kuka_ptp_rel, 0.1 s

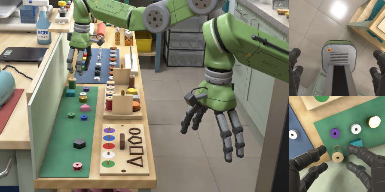R joints 64 36 13 49 145 113 40, 340 -717 92, 6 -7 -100, 77 64 0, 36, tips 18 -26 147, 18 26 147, -18 26 147, -18 -26 147. L joints -27 -36 82 66 121 147 -122, 387 38 162, 0 0 -100, 0 -100 0, 126, tips 18 74 147, 18 -74 147, -18 -74 147, -18 74 147. Torso joints 763. Base. Camera 1023 626 636, -55 -74 -40, -81 58 4

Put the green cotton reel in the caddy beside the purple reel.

R: PTP_REL {A1 -0.06, A2 0.91, A3 -1.07, A4 -1.11, A5 0.85, A6 -1.77, A7 0.87}
R: GRIP(35.8)
